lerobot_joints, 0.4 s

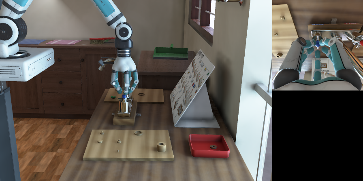R joints -7 26 118 0 36 -30, 518 53 946, 0 0 -100, 80 59 0, 25, tips 0 -20 146, 20 -7 147, 12 17 147, -12 16 146, -20 -6 147. Torso joints 736. Base. Camera 678 -1242 1352, -8 95 -30, 100 8 0
{"j1.pos": -6.5, "j2.pos": 26.3, "j3.pos": 117.8, "j4.pos": -0.3, "j5.pos": 36.0, "j6.pos": -29.7, "grip.pos": 16, "thumb_x.pos": 0.0, "thumb_y.pos": -20.4, "thumb_z.pos": 146.2, "index_x.pos": 20.0, "index_y.pos": -6.9, "index_z.pos": 146.6, "middle_x.pos": 12.2, "middle_y.pos": 16.9, "middle_z.pos": 146.7, "ring_x.pos": -11.6, "ring_y.pos": 16.4, "ring_z.pos": 146.5, "little_x.pos": -19.6, "little_y.pos": -6.0, "little_z.pos": 146.7, "t1.pos": 736.5, "forward.pos": 0.0, "left.pos": 0.0, "turn_left.pos": 0.0}

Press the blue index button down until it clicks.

{"j1.pos": -6.4, "j2.pos": 26.1, "j3.pos": 118.1, "j4.pos": -0.1, "j5.pos": 35.5, "j6.pos": -30.5, "grip.pos": 8, "thumb_x.pos": 0.0, "thumb_y.pos": -14.3, "thumb_z.pos": 147.3, "index_x.pos": 13.2, "index_y.pos": -4.3, "index_z.pos": 146.8, "middle_x.pos": 8.0, "middle_y.pos": 10.2, "middle_z.pos": 146.9, "ring_x.pos": -7.4, "ring_y.pos": 10.8, "ring_z.pos": 146.7, "little_x.pos": -11.4, "little_y.pos": -3.5, "little_z.pos": 146.9, "t1.pos": 736.5, "forward.pos": -0.1, "left.pos": 0.2, "turn_left.pos": 0.0}
